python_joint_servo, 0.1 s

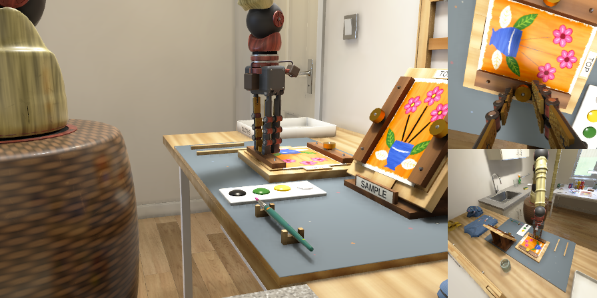R joints -11 20 34 92 0 34 -168, 577 106 73, 1 0 -100, -2 -100 0, 36. Torso joints 251. Base. Camera -35 -666 270, 53 82 -21, 84 -54 -1
arm.servo_j([-0.189, 0.349, 0.590, 1.601, 0.003, 0.590, -2.930])
arm.gripper.move(0.036)
torso.move(0.251)
base.move(0.000, 0.000, 0.000)

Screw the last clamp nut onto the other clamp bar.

arm.servo_j([-0.190, 0.348, 0.590, 1.601, 0.002, 0.592, -2.929])
arm.gripper.move(0.000)
